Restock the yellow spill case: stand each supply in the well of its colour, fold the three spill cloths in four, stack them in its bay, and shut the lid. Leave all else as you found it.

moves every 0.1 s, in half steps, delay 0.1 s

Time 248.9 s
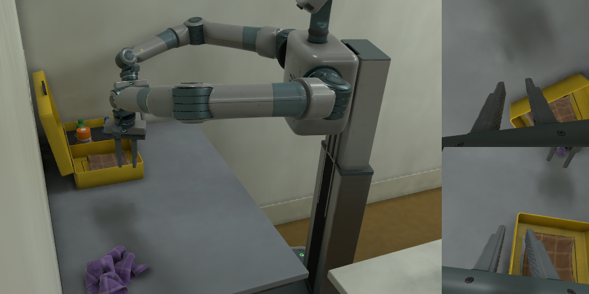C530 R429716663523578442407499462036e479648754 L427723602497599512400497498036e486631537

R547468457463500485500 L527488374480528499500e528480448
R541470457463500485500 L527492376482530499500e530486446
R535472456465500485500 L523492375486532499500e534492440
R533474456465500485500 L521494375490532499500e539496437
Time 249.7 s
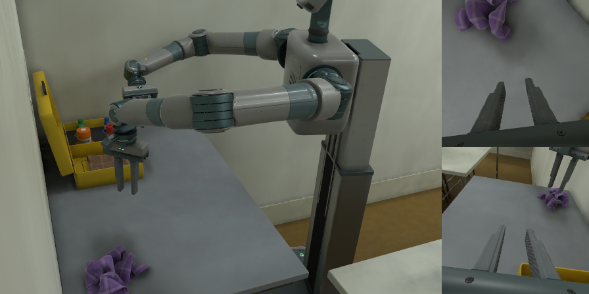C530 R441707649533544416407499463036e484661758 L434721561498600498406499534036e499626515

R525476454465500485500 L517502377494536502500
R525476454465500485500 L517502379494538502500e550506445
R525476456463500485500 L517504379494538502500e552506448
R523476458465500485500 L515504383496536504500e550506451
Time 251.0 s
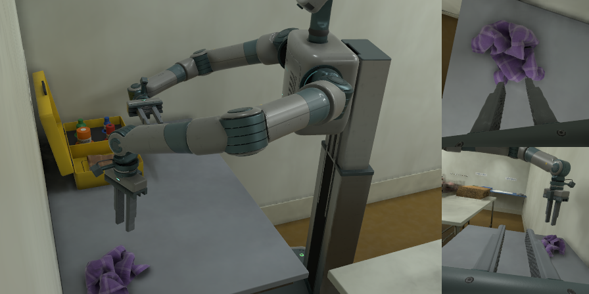C530 R448700635537503407407500463036e487681752 L439723523494600494426500568036e517628495

hold
R502498502 L502496504
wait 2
L502498502
hold
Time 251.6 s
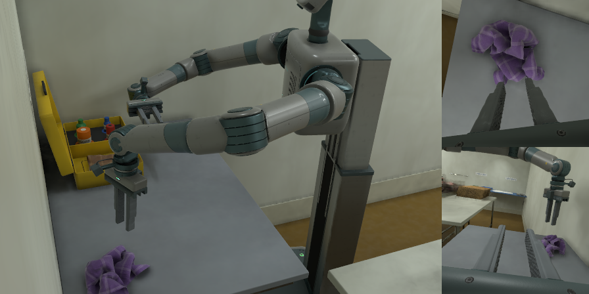C530 R448700635537503407407500462036e487681752 L439722524494600494426500568036e517628495

hold
L510506501493502508520
L520514499487502513500
L534524498481504519500
L542530499476504522500
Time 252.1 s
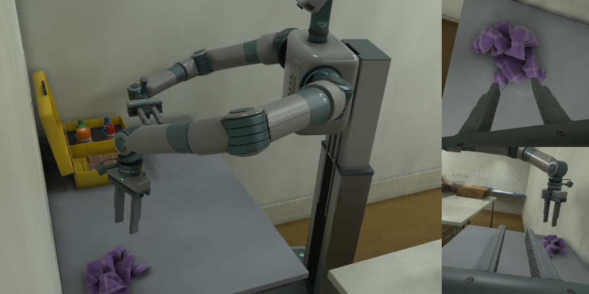C530 R448700635538503407407500462036e487681752 L440724524490599490427500568056e518628495

L546534499474506526500e524518480
L544534501474506528500e522536480
L544534501474506528500
L542534501474506528500
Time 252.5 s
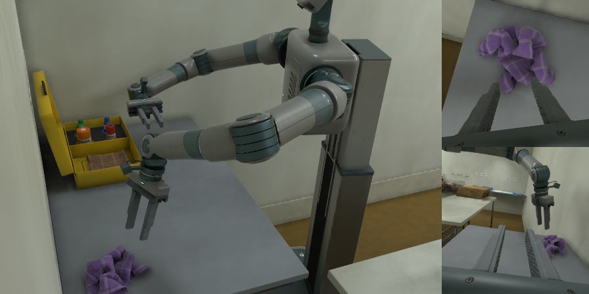C530 R448700635537503407407500462036e487681752 L447730523475594476429500570056e523630491

L536534501472504528500
L530534500472504528500
L524542500476504524500
L518554497480504523500e494576506
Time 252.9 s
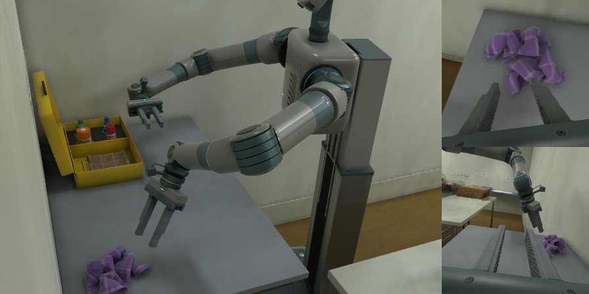C530 R448700635538504407407500462036e487681752 L453736523460584462431500572056e525637489

L508564495483504519500e489580509
L503568492483504519500e485580515
L496556494485502515500e481562519
L496542496489502513500e483548519
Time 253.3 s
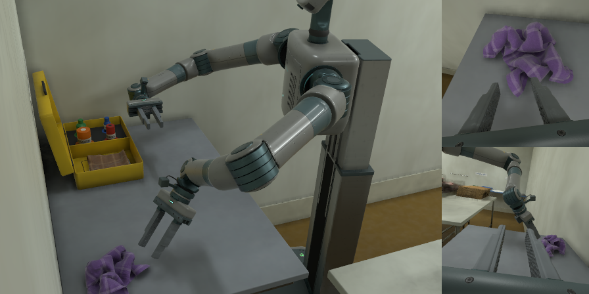C530 R448700635537504407407500462036e487681752 L454746522451575455433500574056e523648490

R504500502 L498524498
L500510500
hold
hold
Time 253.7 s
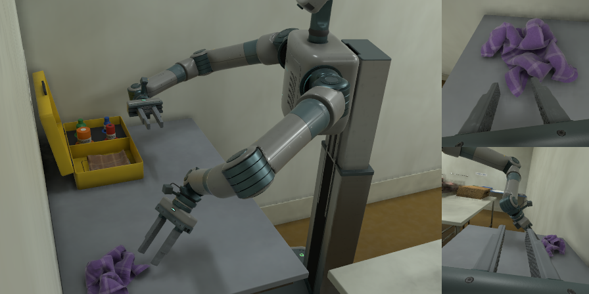C530 R448700635537504407407500462036e487681752 L453751522447571453433499574056e521654492

hold
L500504498
L498512496
L494520494
L492526493
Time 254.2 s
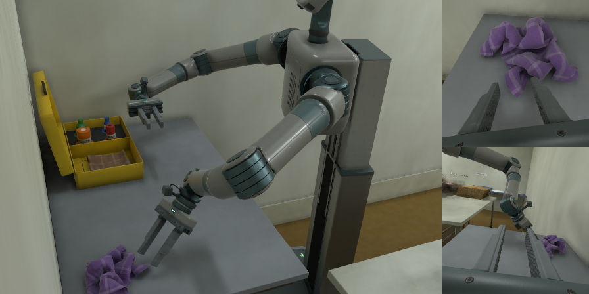C530 R448700635537504407407500462036e487681752 L453752521447571453433499574056e521655492

L493528491
L494528494
L494524494
L496518496
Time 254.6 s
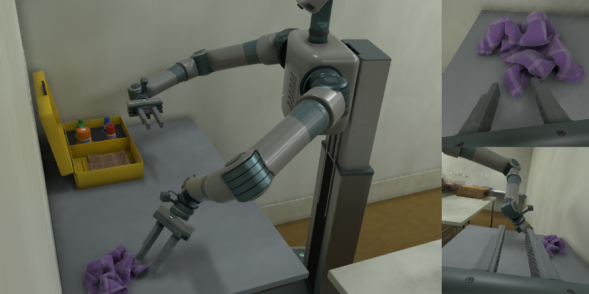C530 R448700635537504407407500462036e487681752 L451757520447571453433499574056e521657493

hold
hold
hold
hold
L502498502500500500493
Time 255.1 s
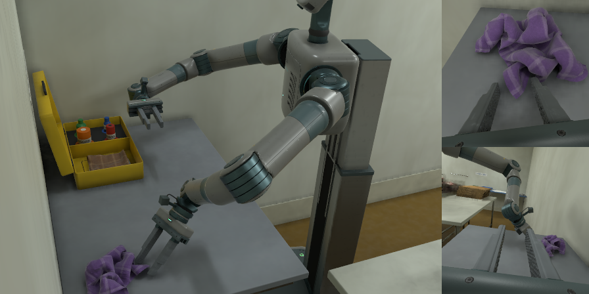C530 R448700635537504407407500462036e487681752 L451759519447571453433499574056e520659493

hold
L502498502500500500493
L502498500
L502498500500500500493
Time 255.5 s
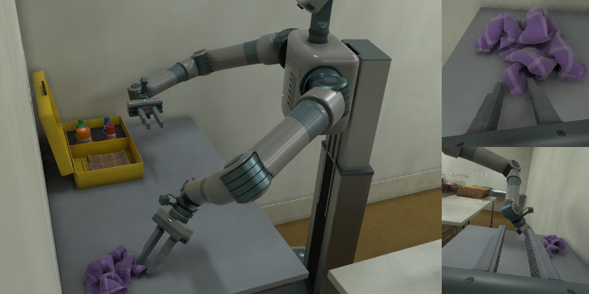C530 R448700635537504407407500462036e487681752 L451759519447571453433499574042e520659494

hold
L502498500500500500493
hold
L502498500500500500493
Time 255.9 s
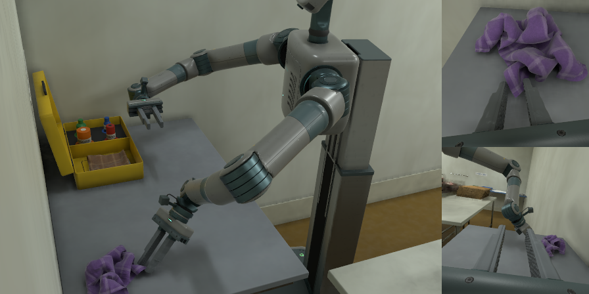C530 R448700635537504407407500462036e487681752 L451759519447571453433499574028e520659493

hold
L502498500500500500493
hold
L502498500498500500495
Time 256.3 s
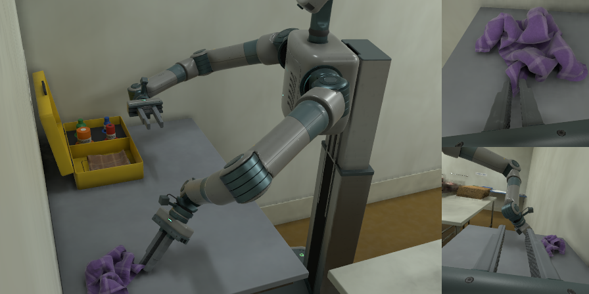C530 R448700635537504407407500462036e487681752 L451759519447571453433500574014e520659493

hold
L502498502500500502497
hold
L502498500500500500497
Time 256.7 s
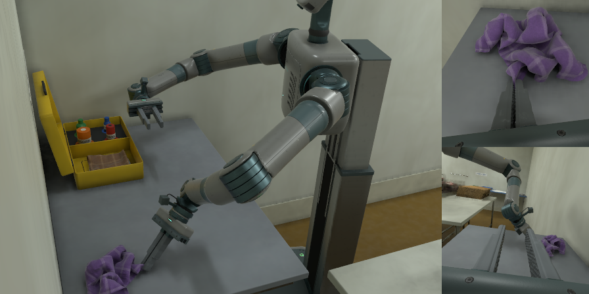C530 R448700635537503407407500462036e487681752 L451759519447571453433500574003e520659494

hold
hold
L502498500500500500504
hold
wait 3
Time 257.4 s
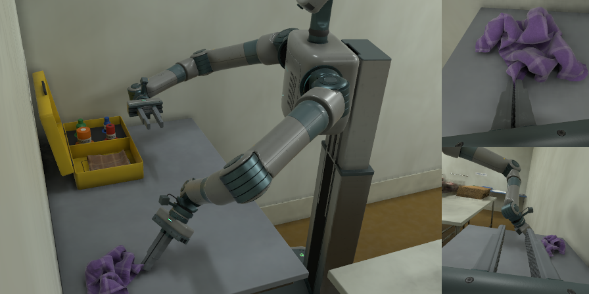C530 R448700635537504407407500462036e487681752 L451759519447571453433500574002e520659494

L502486504506494496500
L502474506513488493500
L499458508519480487500
L499450508523476484500
L499444510527474482500
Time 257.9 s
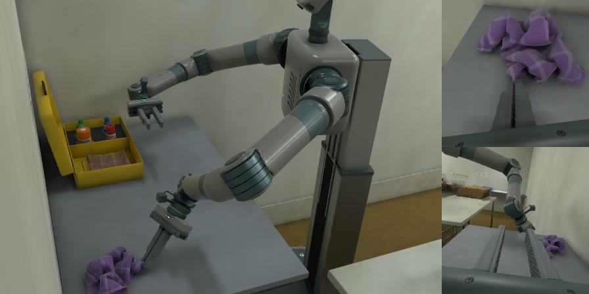C530 R448700635537503407407500462036e487681752 L451756520452575454429498570002e521656493

L501442512527472482500
L501442512529472482500
L501442514527472482500e498454498
L501440514527472482500
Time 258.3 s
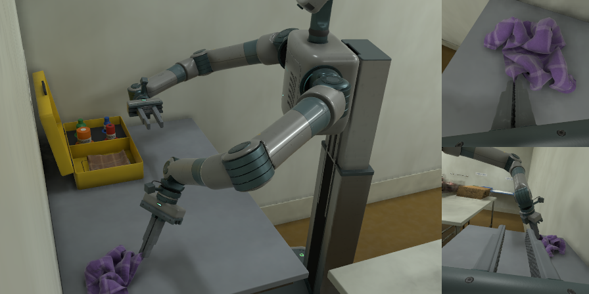C530 R448700635537503407407500462036e487681752 L451747522467586460419496558002e521648491

L503440518527472482500
L504438522527472482500
L504436526529472482500
L506434532529474484500
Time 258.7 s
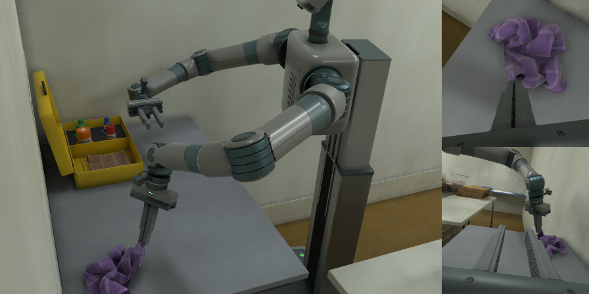C530 R448700635537503407407500462036e487681752 L451738524482594470410497544002e521642491

L505432536529472486500
L507430543529472490500
L508430549531470494500
L510428559530470498500e510474495
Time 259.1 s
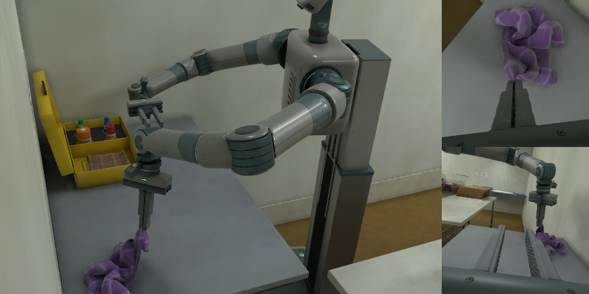C530 R448700635537503407407500462036e487681752 L451727530493599485404498529002e522638491

Re494494496 L511426567532470500500
L513422573532470500500
L515420575532470500500
L514420577530470500500
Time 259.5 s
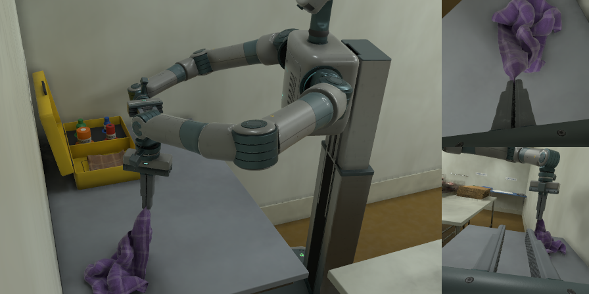C530 R448700635538503407407500462036e487681752 L453715540495600501401495511002e524633490

L514420577530470500500
L512418577530468500500
L512418577532468500500
L512420577532470500500
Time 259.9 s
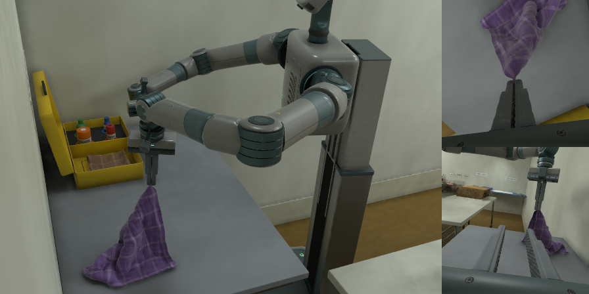C530 R448700635538503407407500462036e486680752 L455702553493598517400494493002e527630488

L513422575532470500500
L511426571532470500500
L511430567530470500500
L513430567524478502500e504482500
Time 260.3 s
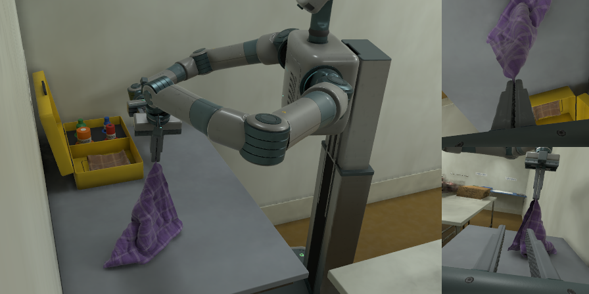C530 R448700635538503407407500462036e486680752 L456689565488594533403497475002e529628487

L517430569516486501500e493474508
L519426574510494503500e481464519
L520426578508496503500
L520426578506498502500
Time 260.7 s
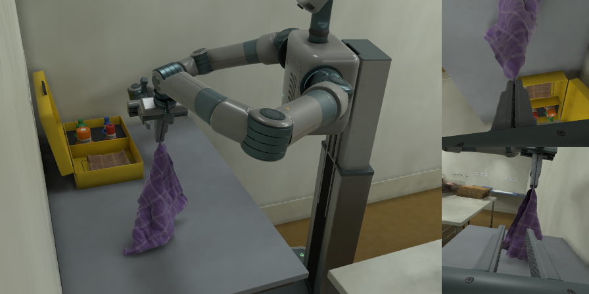C530 R448700635538504407407500462036e486680752 L458678576484589542407500464002e529625488

L523426576508498503500
L521422568
L520414560506496502500
L515408545e484450527
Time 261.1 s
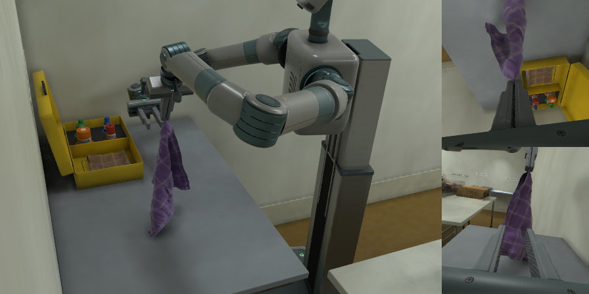C530 R448700635538503407407500462036e486680752 L461666588482588545407499463002e525618491

L511400535e488446527
L508398523502500500500e492448525
R502498500 L507398517e492452525
L505414510
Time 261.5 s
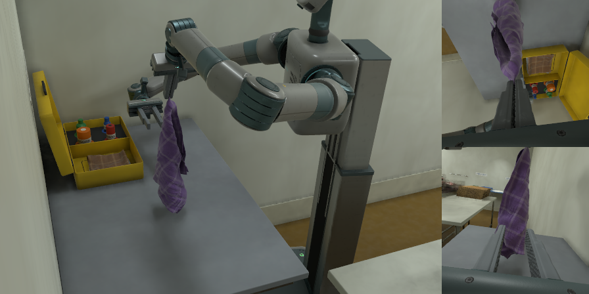C530 R448700635538503407407500462036e486680752 L463650595481587546408499462002e524610496

L504434506
L504460504
hold
hold
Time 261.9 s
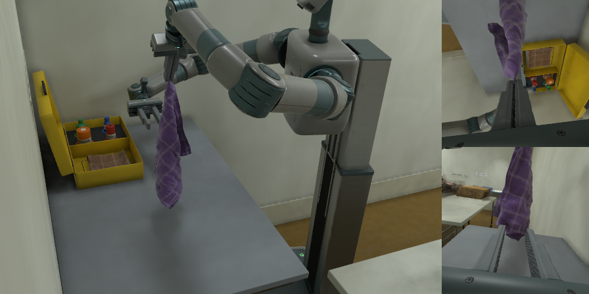C530 R448700635538503407407500462036e486680752 L464638596481587546407500462002e523604498

hold
hold
L502498500
hold
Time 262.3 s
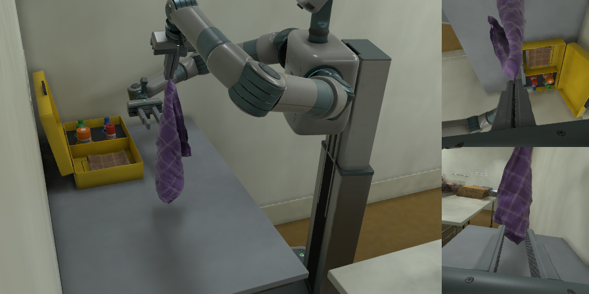C530 R448700635538503407407500462036e486680752 L464638596481587546407500462002e523604498

hold
hold
hold
hold
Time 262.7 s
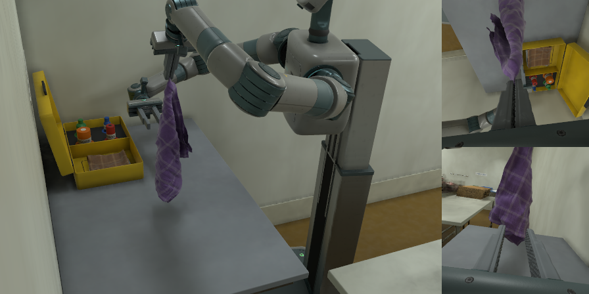C530 R448700635538503407407500462036e486680752 L464638596481587546407500462002e523604499

hold
hold
hold
hold
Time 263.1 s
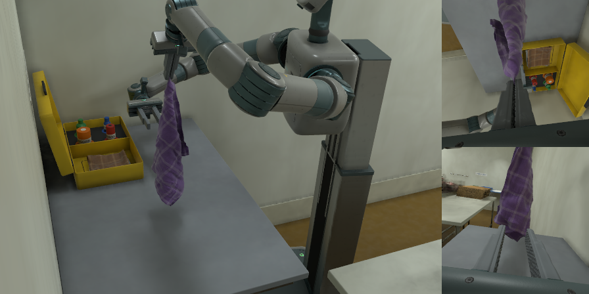C530 R448700635538503407407500462036e486680752 L464638596481587546407500462002e523604499

hold
hold
hold
hold
